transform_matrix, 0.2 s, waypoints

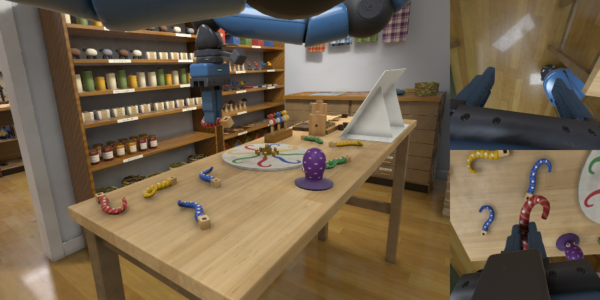R 608 -19 185, 0 0 -100, 3 -100 0, 14. L 512 532 185, 1 -1 -100, -10 -100 0, 94. Base. Camera 183 531 285, 56 -79 -25, -82 -57 -5
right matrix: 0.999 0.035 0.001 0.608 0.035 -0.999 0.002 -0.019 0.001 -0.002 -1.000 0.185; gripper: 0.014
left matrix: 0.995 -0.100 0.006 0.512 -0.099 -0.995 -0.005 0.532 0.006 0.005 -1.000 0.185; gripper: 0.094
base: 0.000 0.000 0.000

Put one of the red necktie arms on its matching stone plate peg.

right matrix: 0.999 0.035 -0.002 0.610 0.035 -0.999 0.005 -0.022 -0.002 -0.005 -1.000 0.184; gripper: 0.000
left matrix: 0.995 -0.100 0.003 0.514 -0.100 -0.995 -0.002 0.529 0.003 0.002 -1.000 0.185
base: 0.014 -0.013 -0.034
